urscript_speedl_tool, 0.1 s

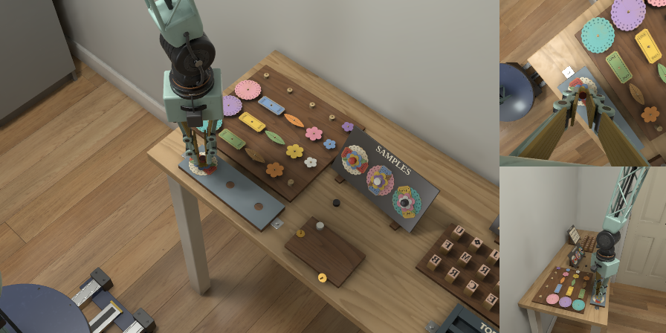R -125 1126 845, 1 100 0, 100 -1 5, 16. Base. Camera 1185, -1 81 58, 100 1 0

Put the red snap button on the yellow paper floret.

speedl(in_tool([0.000, 0.000, 0.000, 0.00, 0.00, 0.00]), a=5)
rq_move(246)
set_base([0.000, 0.000, 0.00])
